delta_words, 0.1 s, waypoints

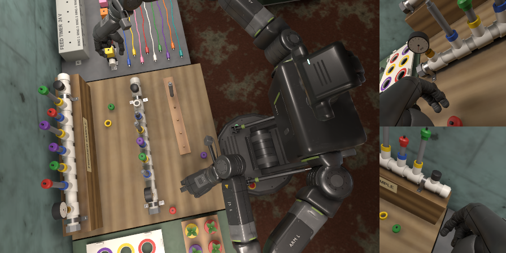R -266 779 490, 5 97 -24, -98 0 -18, 25, tips 16 19 124, 15 75 125, 6 44 74, -10 41 66, -21 39 59. L 22 941 62, 0 100 0, 90 0 44, 40, tips 15 -19 124, 24 -74 125, 6 -75 125, -10 -41 66, -22 -39 59. Base. Camera 991, 0 96 28, 100 0 0

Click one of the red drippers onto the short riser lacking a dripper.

R down 1t500500500m500500499r500500500l500499500 L down 19 tipaway 0 close 6t500495500i500502500m500502500r500500500l501500500 B500500500
